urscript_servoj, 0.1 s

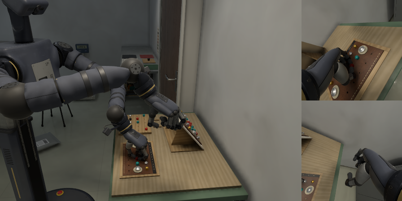R joints 92 37 -82 75 -114 70 -140, 700 -221 254, 0 0 -100, 100 0 0, 28, tips 16 17 107, 16 77 108, 6 43 74, -10 40 66, -21 39 59. L joints 62 5 -85 80 27 -73 71, 566 -88 13, 0 0 -100, -99 16 0, 3, tips 16 -34 105, 19 -59 107, 6 -45 63, -10 -43 56, -22 -42 51. Torso joints 736. Base. Camera 782 -856 625, -19 90 -39, 98 21 1
servoj([1.6112, 0.6506, -1.4397, 1.3165, -1.9833, 1.2265, -2.4387]) # right
rq_move(180) # right
set_thumb([0.016, 0.017, 0.107]) # right
set_index([0.016, 0.077, 0.108]) # right
set_middle([0.006, 0.043, 0.074]) # right
set_ring([-0.010, 0.040, 0.066]) # right
set_little([-0.021, 0.039, 0.059]) # right
servoj([1.0835, 0.0937, -1.4878, 1.3932, 0.4775, -1.2664, 1.2455]) # left
rq_move(248) # left
set_thumb([0.016, -0.034, 0.105]) # left
set_index([0.019, -0.059, 0.107]) # left
set_middle([0.006, -0.045, 0.063]) # left
set_ring([-0.010, -0.043, 0.056]) # left
set_little([-0.022, -0.042, 0.051]) # left
set_torso([0.736])
set_base([0.000, 0.000, 0.0000])

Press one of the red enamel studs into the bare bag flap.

servoj([1.6124, 0.6507, -1.4395, 1.3183, -1.9834, 1.2279, -2.4376]) # right
set_thumb([0.016, 0.017, 0.106]) # right
set_little([-0.021, 0.039, 0.058]) # right
servoj([1.0871, 0.0949, -1.4839, 1.3959, 0.4833, -1.2735, 1.2411]) # left
rq_move(235) # left
set_thumb([0.015, -0.030, 0.106]) # left
set_index([0.018, -0.062, 0.107]) # left
set_ring([-0.011, -0.042, 0.056]) # left
set_little([-0.021, -0.041, 0.052]) # left
set_base([0.000, 0.000, 0.0007])
